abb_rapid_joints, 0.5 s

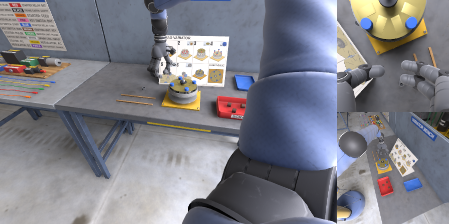R joints -29 135 17 99 -64 35 26, 716 -569 112, -1 1 -100, -16 99 1, 31, tips 0 -28 158, 15 26 160, -15 26 159. Torso joints 536. Base. Head -43 39. Camera 118 -66 483, 57 -53 -63, -68 -73 0
MoveAbsJ [-28.8,134.7,16.6,98.7,-63.6,34.9,26.1], vmax, fine, tool0;
g_MoveTo 31.5;
Set_thumb [0.0,-27.7,158.4];
Set_index [15.2,26.0,159.9];
Set_middle [-15.2,26.5,159.5];
Set_torso [536.1];
Set_base [0.0,0.0,0.0];
Set_head [-42.9,38.8];

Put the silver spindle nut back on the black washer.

MoveAbsJ [-42.8,138.7,26.2,90.1,-61.6,33.1,32.2], vmax, fine, tool0;
g_MoveTo 32.1;
Set_thumb [0.0,-27.2,158.5];
Set_index [15.2,26.9,160.5];
Set_middle [-15.2,26.5,159.7];
